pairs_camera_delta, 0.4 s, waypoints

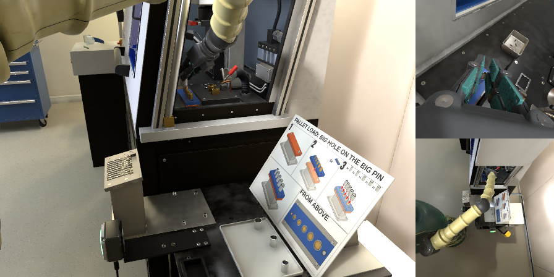R -77 -230 1130, -53 33 78, 73 -28 62, 13. Camera 630, 0 -91 -41

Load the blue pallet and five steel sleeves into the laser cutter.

position x=-1 y=+6 z=+1 rotation rx=+0.2 ry=-0.2 rz=-0.2 grip=-7
